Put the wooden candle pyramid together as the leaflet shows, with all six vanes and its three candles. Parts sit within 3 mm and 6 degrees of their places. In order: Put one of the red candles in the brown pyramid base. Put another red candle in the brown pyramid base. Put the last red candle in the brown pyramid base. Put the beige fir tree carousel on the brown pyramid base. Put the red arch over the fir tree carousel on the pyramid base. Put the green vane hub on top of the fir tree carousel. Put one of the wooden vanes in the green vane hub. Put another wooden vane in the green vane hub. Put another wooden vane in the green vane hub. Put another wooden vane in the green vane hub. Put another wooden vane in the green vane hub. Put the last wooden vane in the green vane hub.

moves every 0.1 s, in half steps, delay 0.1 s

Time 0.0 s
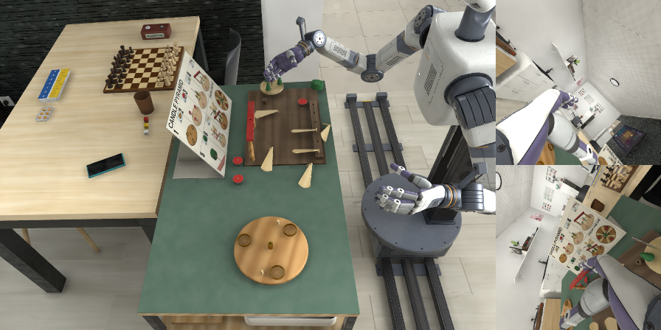C550 R511715545479488403409538515096t515488623i521606624m504606625r487607622l472604602e612759596 L571693397417484553548526584096t515512623i521394624m504394625r487393622l472396602e674764425

hold
Lm500502500
Li498500500m500519499r500511501l500502501
Li496500500m500544485r500542494l502524507
Li495500500m502555462r502563467l506554496
Lm502540457r503550448l507561468
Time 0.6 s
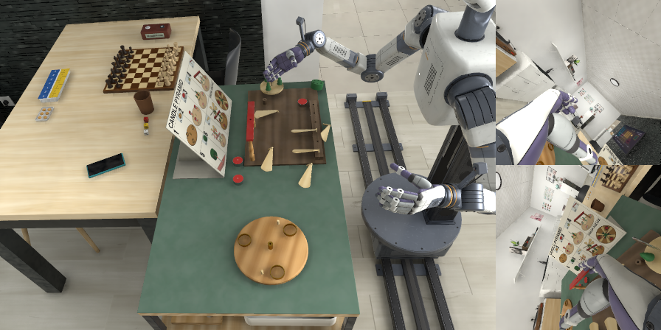C550 R511715545479488403409538515096t515488623i521606624m504606625r487607622l472604602e612759596 L571693397417484553548526584086t515512623i518395624m504429617r487424620l473412608e674764425

Li498500500m502517470l505538455
Lm501504487l501511465
Lm500501494l500500486
Lm500500495r500500498l501500496
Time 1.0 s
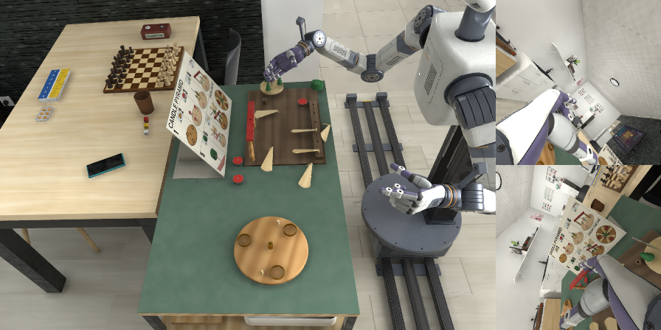C550 R511715545479488403409538515096t515488623i521606624m504606625r487607622l472604602e612759596 L571693397417484553548526584072t515512623i515395624m506457578r490460571l478462564e674764425

L491486489r500499496l501499497
L478466473r500500498l501500498
L466448459r500500498l500499499
L460438451r500500498l500499499
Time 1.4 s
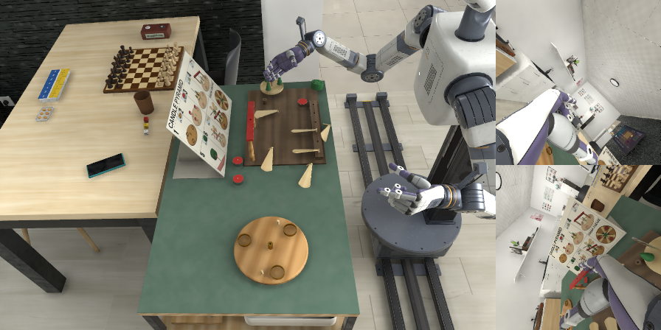C550 R511715545479488403409538515096t515488623i521606624m504606625r487607622l472604602e612759596 L568688393417484553548526584072t515512623i515395624m506456574r490460568l479462560e671763420

L461438454
L467448462
L480468476
L493486490
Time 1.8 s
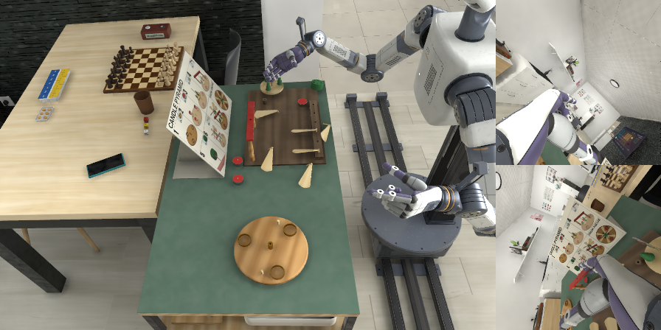C550 R511715545479488403409538515096t515488623i521606624m504606625r487607622l472604602e612759596 L561676384417484553548526583072t515512623i515394624m506456574r490460566l479461560e660757401

hold
hold
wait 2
L495502503502502501500
L490502507502504501500
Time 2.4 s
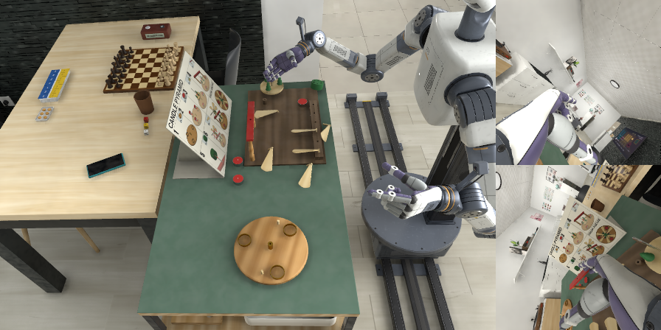C550 R511715545479488403409538515096t515488623i521606624m504606625r487607622l472604602e612759596 L560676383417484553548526584072t515512623i515394624m506456574r490460566l479461560e659756399

L482502512504506499500e482504499
L475502516506508500500e473504499
L467504520506510500500e469504498
L459504526507514498500e464502496
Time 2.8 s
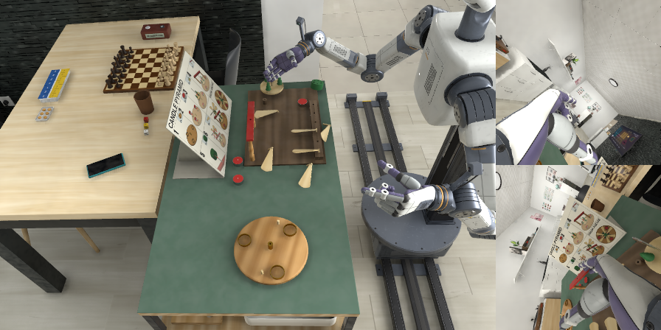C550 R511715545479488403409538515096t515488623i521606624m504606625r487607622l472604602e612759596 L557676386419482556552524582072t515512623i515394624m506456574r490460566l479461560e655756399

L453502533509516498500e457502496
L449500540509518498500e454500495
L445500549509520498500e447500496
L440498558509522496500e441496496
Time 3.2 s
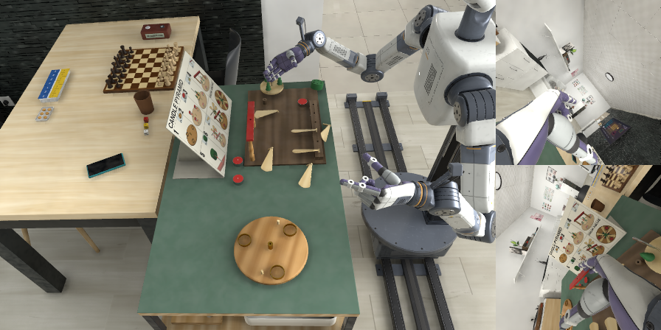C550 R511715545479488403409538515096t515488623i521606624m504606625r487607622l472604602e612759596 L547676393426479564561518577072t515512623i515394624m506456574r490460566l479461559e646757398

L438496564508522494500e439492495
L436492573506524493500e435488494
L436492582506526493500e431484493
L436490586502526492500e431480493
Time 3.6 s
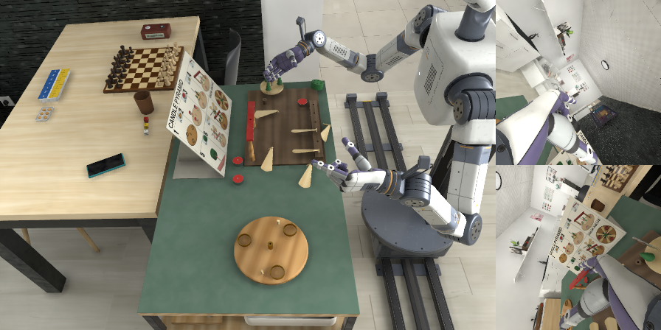C550 R511715545479488403409538515096t515488623i521606624m504606625r487607622l472604602e612759596 L534675408438478575575511566072t515512623i515394624m506456574r490460566l479461559e632755397

L438490595500526492500
L442488602497526489500
L446490603495524488500
L449492606491522487500e429458493
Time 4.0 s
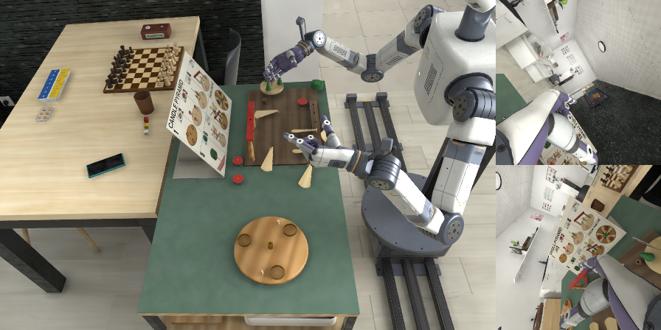C550 R511715545479488403409538515096t515488623i521606624m504606625r487607622l472604602e612759596 L521673429452481586587506550072t515512623i515394624m506456574r490460566l479461559e617750396

L453498607489522487500e434452490
L459500603485520486500e436446490
L462504597483516485500e440442493
L466510592482512484500e444438493
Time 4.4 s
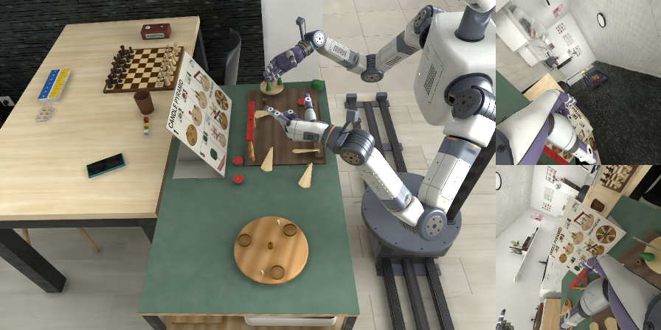C550 R511715545479488403409538515096t515488623i521606624m504606625r487607622l472604602e612759596 L511673452466492594594500534072t515512623i515394624m506456574r490460566l479461559e602740395

L469516583479508486500e450436492
L470522570477504485500e457434492
L469526558475502485500e461430491
L469528543475498487500e467430491
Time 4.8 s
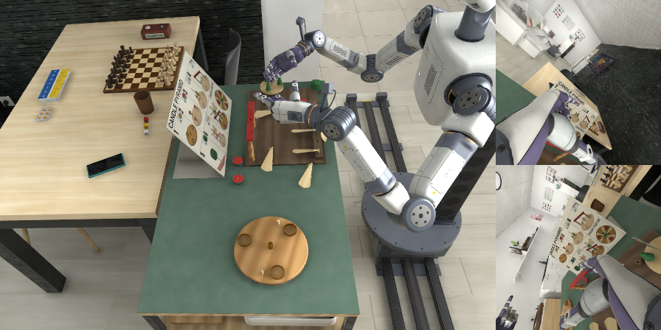C550 R511715545479488403409538515096t515488623i521606624m504606625r487607622l472604602e612759596 L504677470472509596596494528072t515512623i515394624m506456574r490460566l479461559e591726393

L469530529475494487500e474430491
L469530514474492489500e480432490
L468530502474490491500e484434491
L467530491476486489500e488436492
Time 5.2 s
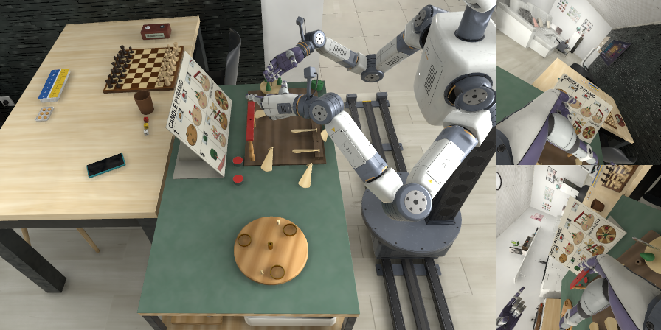C550 R511715545479488403409538515096t515488623i521606624m504606625r487607622l472604602e612759596 L497684477471530591594491533072t515512623i515394624m506456574r490460566l479461559e585711391

L469526479477484492500e494440490
L469522469479484494500e498446491
L470520460481482495500e500444492
L473516455483482495500e502448492
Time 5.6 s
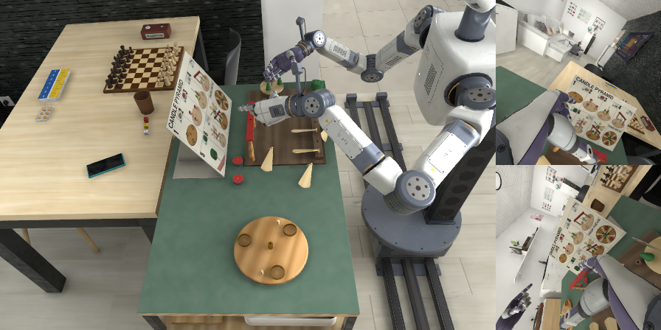C550 R511715545479488403409538515096t515488623i521606624m504606625r487607622l472604602e612759596 L490691473464547581589491544072t515512623i515394624m506456574r490460566l479461559e583698390

L474512451483482495500e504456493
Re504498501 L479510450485482496500e505460495
L481508451487482496500e508462494
L484506452488484499500e508468494
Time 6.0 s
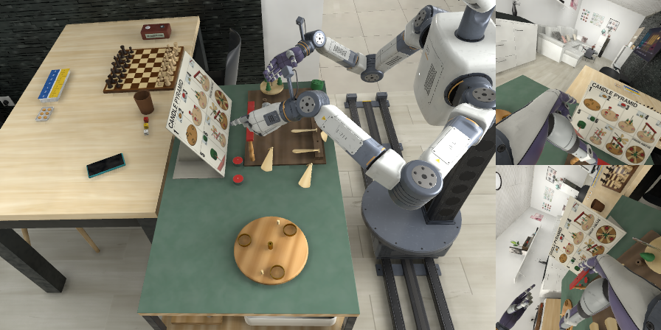C550 R511715545479488403409538515096t515488623i521606624m504606625r487607622l472604602e612759597 L484694462456557569582495557072t515512623i515394624m506456574r490460566l479461559e584688388

L485502456490486499500e505474497
L488500461492488500500e505478497
L492500469494490498500e505484497
L494500476496492499500e505486497
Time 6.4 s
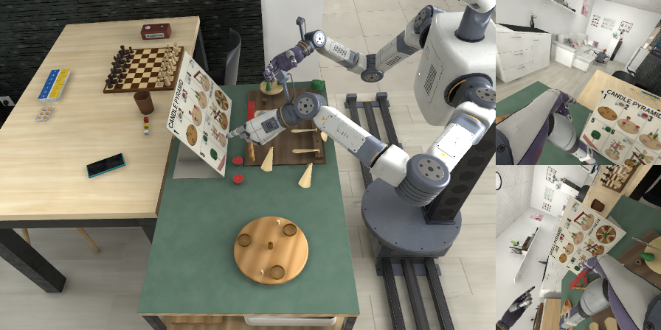C550 R511715545479488403409538515096t515488623i521606624m504606625r487607622l472604602e612759597 L480695452450563559575499566072t515512623i515394624m506456574r490460566l479461559e586682387

L497500482496496499500e502492499
L496500491498498499500e502494499
hold
L500500500
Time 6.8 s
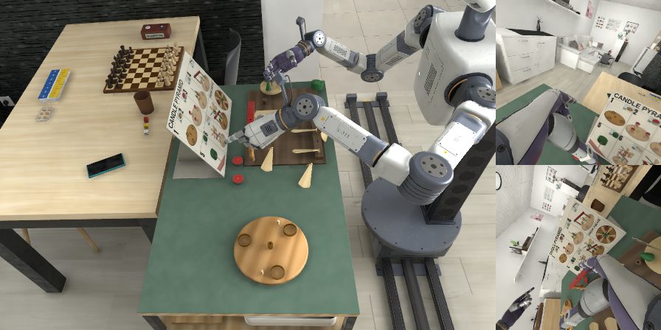C550 R511715545479488403409538515096t515488623i521606624m504606625r487607622l472604602e612759597 L479695448448564556573500568072t515512623i515394624m506456574r490460566l479461559e586680386

hold
hold
L496528505t500494502i500506502
L491558510t500488501i500511501
L492584508i500512501
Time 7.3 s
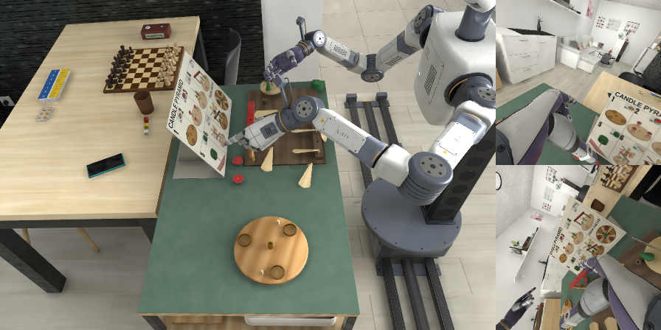C550 R511715545479488403409538515096t515488623i521606624m504606625r487607622l472604602e612759597 L479699448448564556573500569067t515509624i515398625m506456574r490460566l479461559e586681386

L498598501t500489500i500511500
L500608500t500489500i500512500e502540499
Re498500499 L500610500t500488500i500511500e499538502
L497608503t500494500i500504500e496542505
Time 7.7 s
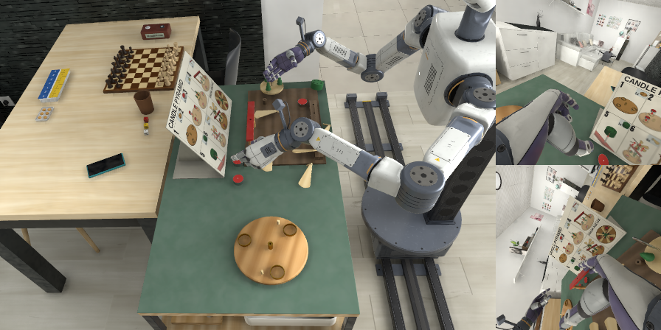C550 R511715545479488403409538515096t515488623i521606624m504606625r487607622l472604602e612759597 L478720449448564556573500568043t515494625i515415626m506456574r490460566l479461559e585689387

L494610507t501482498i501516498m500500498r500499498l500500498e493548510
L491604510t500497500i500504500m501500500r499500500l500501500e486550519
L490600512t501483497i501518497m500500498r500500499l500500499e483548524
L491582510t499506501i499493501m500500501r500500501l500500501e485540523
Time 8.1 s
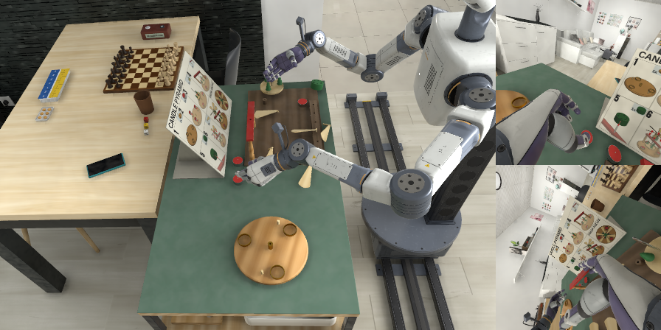C550 R511715545479488403409538515096t515488623i521606624m504606625r487607622l472604602e612759597 L476744451448564556573499568026t516482624i516426625m507456573r490460565l479461559e584699389

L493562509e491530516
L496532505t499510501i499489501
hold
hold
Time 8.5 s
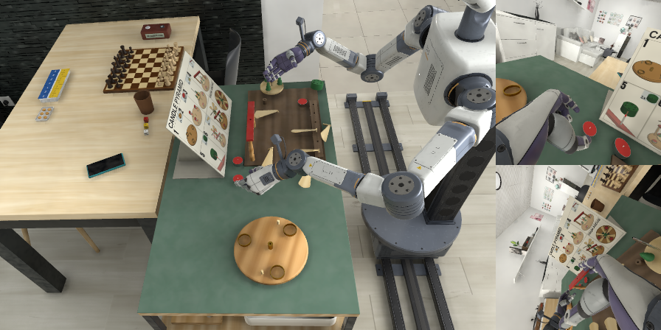C550 R511715545479488403409538515096t515488623i521606624m504606625r487607622l472604602e612760597 L475755452448564556573500568033t515486625i515420626m506456574r490460566l479461559e582706392

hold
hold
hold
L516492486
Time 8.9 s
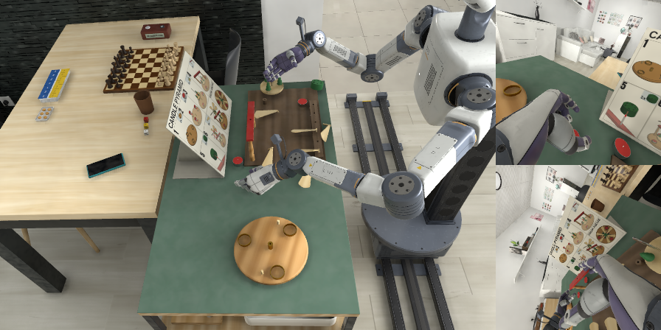C550 R511715545479488403409538515096t515488623i521606624m504606625r487607622l472604602e612759597 L475755452448564556573500569034t515487624i515420625m506456574r490460566l479461559e582706392

L534488474
L543490466
L540496470498500499500
L527506478
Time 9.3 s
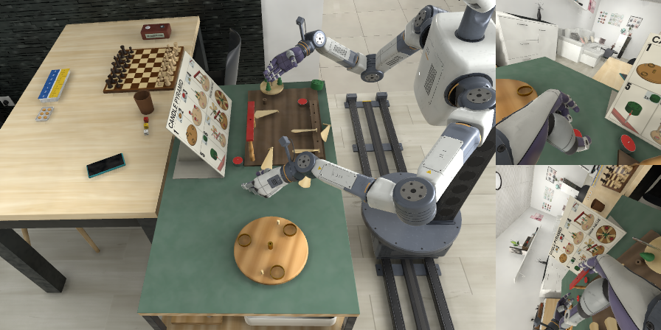C550 R511715545479488403409538515096t515488623i521606624m504606625r487607622l472604602e612759597 L482753446448565556573500569034t515487624i515420625m506456574r490460566l479461559e587705387

L515512492
L507510498
L502502499
hold
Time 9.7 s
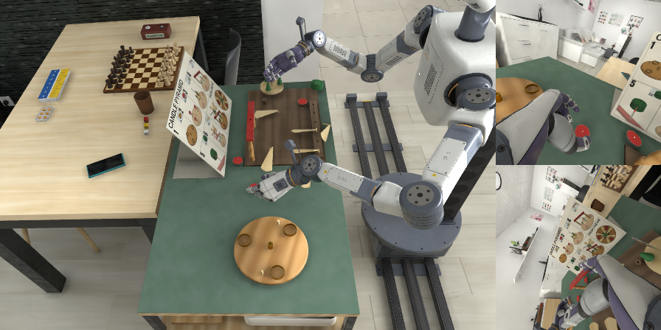C550 R511715545479488403409538515096t515488623i521606624m504606625r487607622l472604602e612759597 L485755445448565555573500569034t515487624i515420625m506456574r490460566l479461559e591705384

hold
L510498493
L519496485
L521498483
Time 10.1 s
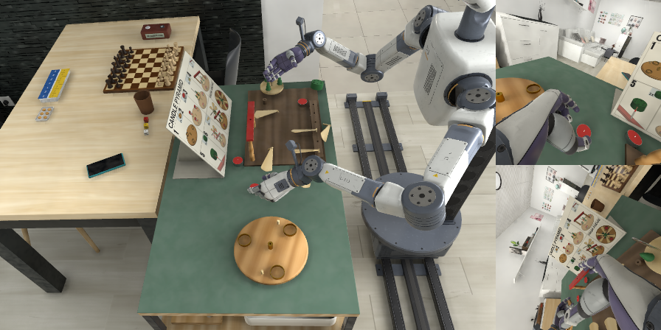C550 R511715545479488403409538515096t515488623i521606624m504606625r487607622l472604602e612759597 L487754443448565555573500569034t515487624i515420625m506456574r490460566l479461559e592705383

L515504490
L507506496
hold
hold
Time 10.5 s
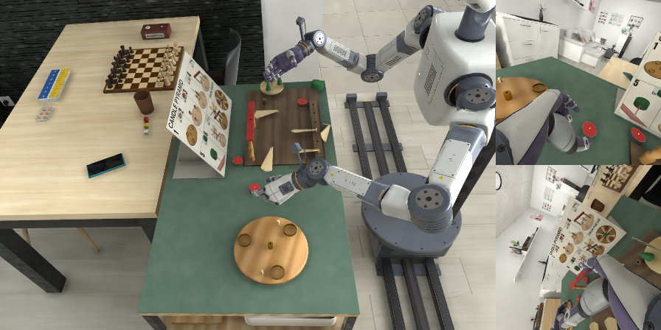C550 R511715545479488403409538515096t515488623i521606624m504606625r487607622l472604602e612759597 L490755441448565555573500569034t515487624i515420625m506456574r490460566l479461559e595705381

hold
L491518510e487504511
L480536519e475514522
L477540523
L481538522
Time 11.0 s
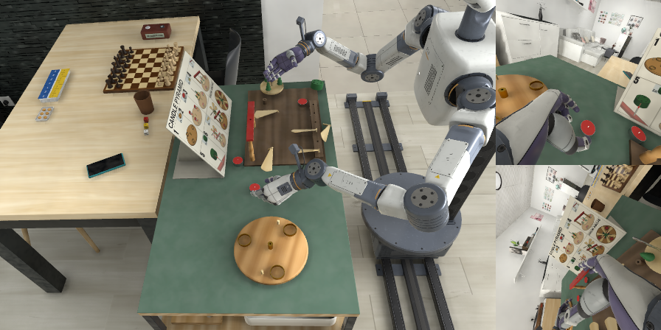C550 R511715545479488403409538515096t515488623i521606624m504606625r487607622l472604602e612759596 L488758443448565555573500569034t515487624i515420625m506456574r490460566l479461559e592706383

L485530517
L488524513
L493514509
L497504503
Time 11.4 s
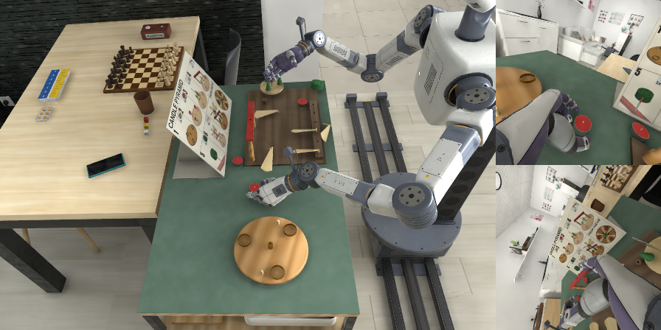C550 R511715545479488403409538515096t515488623i521606624m504606625r487607622l472604602e612759596 L484765447448565555573500569034t515487624i515420625m506456574r490460566l479461559e588711388

hold
hold
Lt500494500i500505500
hold
Lt500494500i500505500
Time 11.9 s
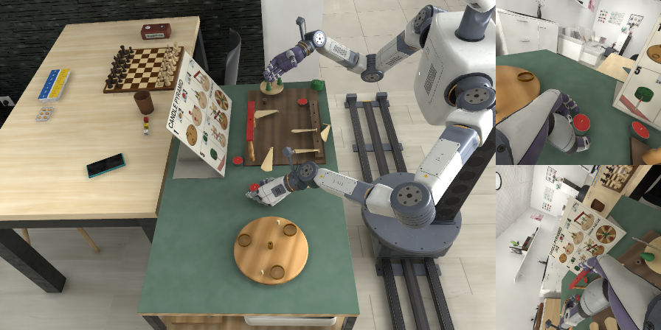C550 R511715545479488403409538515096t515488623i521606624m504606625r487607622l472604602e612759596 L484766448448565555573500569032t515486624i515421625m506456574r490460566l479461559e588711388

Lt500496500i500505500
Lt500496500i500505500
Lt500496500i500505500
Lt500496500i500505500
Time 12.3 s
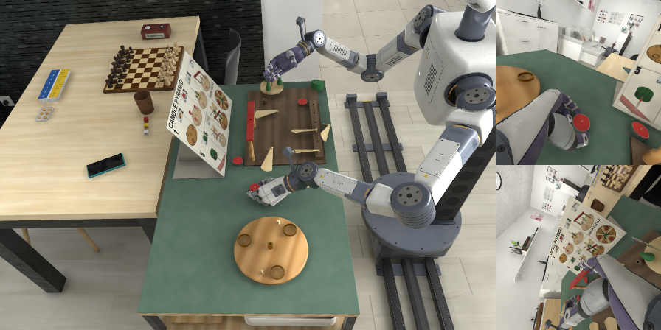C550 R511715545479488403409538515096t515488623i521606624m504606625r487607622l472604602e612759596 L484766448448565555573500569022t515479624i515428626m506456574r490460566l479461559e588711388

Lt500497499i500504499
Lt501492498i501509498m500500498r500500498l500500498
Lt501486497i502514497m500500497r500500497l501500497
Li502513497m500500497
Lt501485497i502514497m500500497r500500497l501499497
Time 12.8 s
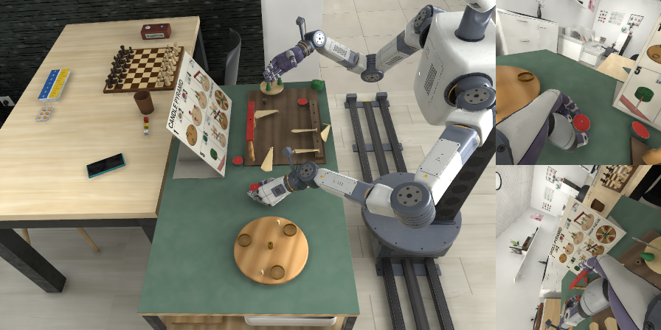C550 R511715545479488403409538515096t515488623i521606624m504606625r487607622l472604602e612759596 L484766448448565555573500569020t515478624i515430625m506456572r490460564l479461558e588711388

Lm500500497r500500497
Lm500500497l500500498
Lm500500497r500500497l500500498
L500496500
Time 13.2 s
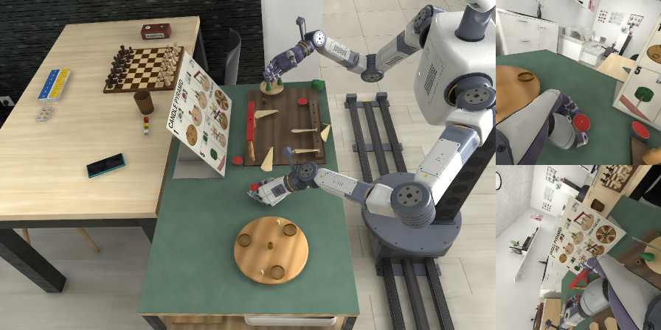C550 R511715545479488403409538515096t515488623i521606624m504606625r487607622l472604602e612759596 L484766448448565555573500569020t515478624i516430625m506456568r490460561l479460555e588711388

L500480500m500500497r500499497l500499498
L503462497
L511450484e512470480
L520448466m500499498r499499499l500499499e526460468
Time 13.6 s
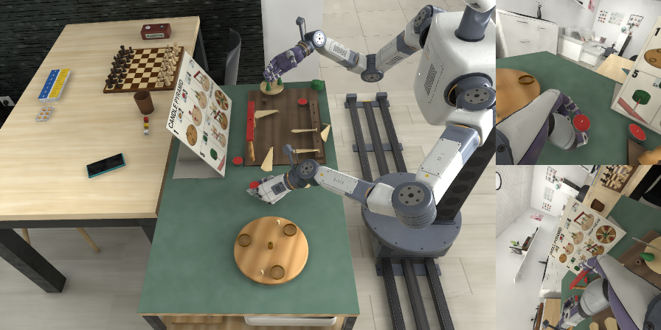C550 R511715545479488403409538515096t515488623i521606624m504606625r487607622l472604602e612759596 L484762447448565555573500569020t515478624i516430625m506456565r490459558l479459552e588709387

L536450439
L550456417
L561468403r500499499
L564480398
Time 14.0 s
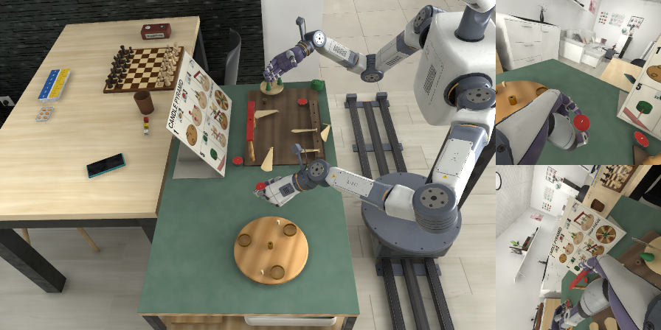C550 R511715545479488403409538515096t515488623i521606624m504606625r487607622l472604602e612759597 L491751435448565555572500569020t515478624i516430625m506455563r490458557l478458551e599701378

L564494399
L562504399
L550516417
L539528434
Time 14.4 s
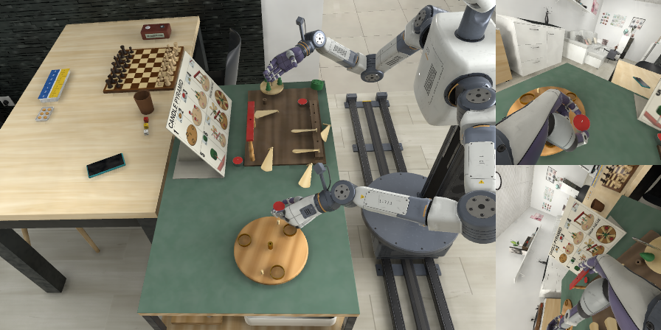C550 R511715545479488403409538515096t515488623i521606624m504606625r487607622l472604602e612759597 L505749413448565555573500569020t515478624i516430625m506455563r490458556l478458551e620696368

L521538462
L509542482
L503528497
hold
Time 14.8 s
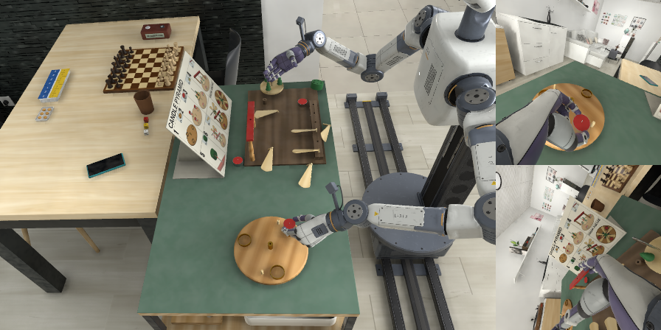C550 R511715545479488403409538515096t515488623i521606624m504606625r487607622l472604602e612759597 L511756404448565555573500569020t515478624i516430625m506455563r490458556l478458551e626695367

hold
hold
L501508504
L503518505
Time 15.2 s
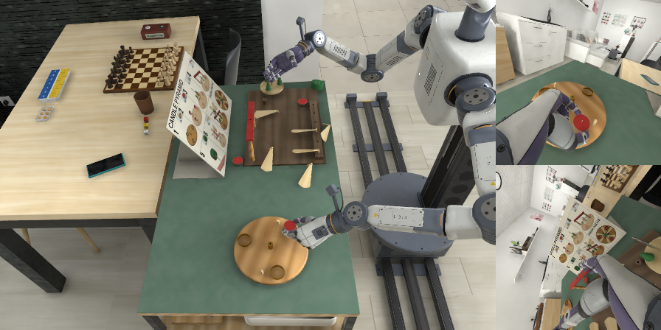C550 R511715545479488403409538515096t515488623i521606624m504606625r487607622l472604602e612759597 L511757403448565555573500569020t515478624i516430625m506455563r490458556l478458551e626696367

L501518502
L500514500
L500510500
Lt503485497
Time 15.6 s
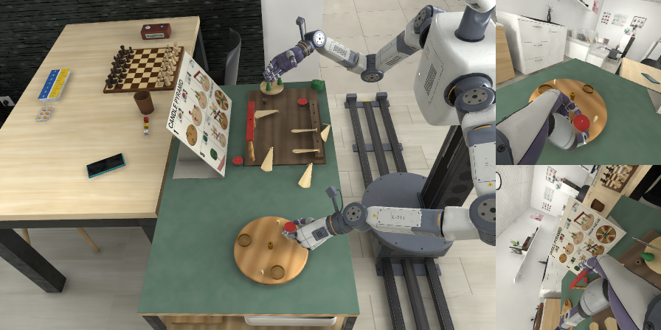C550 R511715545479488403409538515096t515488623i521606624m504606625r487607622l472604602e612759597 L512761404448565555573500569020t515478624i516430625m506455563r490458556l478458551e625697367

hold
hold
L500498500t500493499i500507499
Lt499500500i500501500
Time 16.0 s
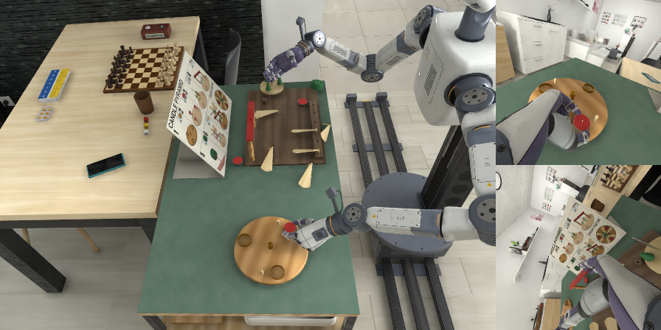C550 R511715545479488403409538515096t515488623i521606624m504606625r487607622l472604602e612759597 L512761404448565555573500569020t516477624i516430625m506455563r490458556l478458551e624697367

L500498500t499502500i500498500
L502496501t499504500i500496500
L506480493t499509500i500491500m500501503r500501502l500501501
L511462489m500500506r500503503l500502504
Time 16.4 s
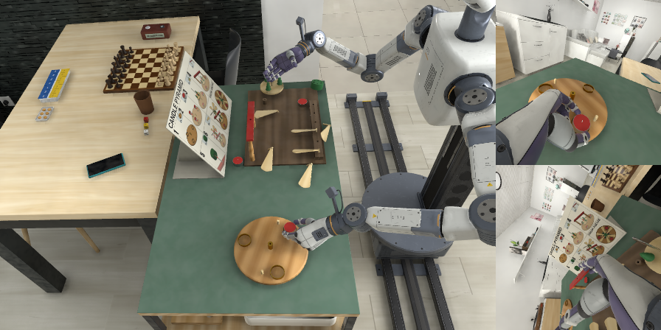C550 R511715545479488403409538515096t515488623i521606624m504606625r487607622l472604602e612759597 L512761404448565555573500569024t516480625i515427626m506455563r490458556l478458551e625697367

L512452487t500505500m500500506r500501506l500501503
L508452494500504500500t500501500m500500506r500501504l501501506
L493460509500510500500m500501505r500500503
L478468527500516500500m500501504r500500502l501501504
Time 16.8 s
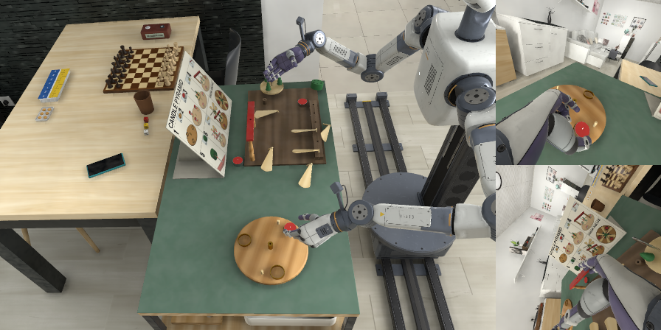C550 R511715545479488403409538515096t515488623i521606624m504606625r487607622l472604602e612759597 L514752402448565556573500568035t515487625i515420626m506456570r490460562l478460555e630693366

Re502500501 L458478553500526500500r500500502e454498508
L446484568500534500500r500500502
L446486568502534501500r500500502
L458496555501528498500r500500502
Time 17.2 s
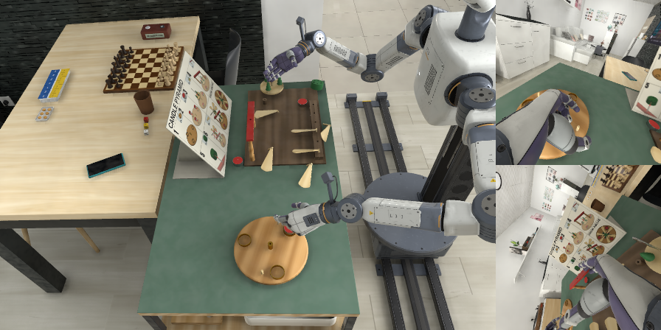C550 R511715545479488403409538515096t515488623i521606624m504606625r487607622l472604602e612759597 L506746412459565564584500554034t515487625i515420626m506457574r490460564l479461559e621693367

L463496544500526500500
L460496547500528500500e448516523
L450500561500532500500e439542531
L444506574500538500500e423556545
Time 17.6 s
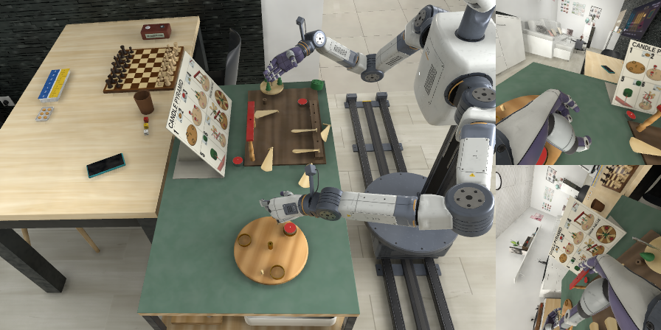C550 R511715545479488403409538515096t515488623i521606624m504606625r487607622l472604602e612759597 L497745424474565572594499534034t515487625i515420626m506457574r490460566l479461559e608693372

L437506584502540501500
L435506590502536501500
L434510594500524500500
L436514596500512500500
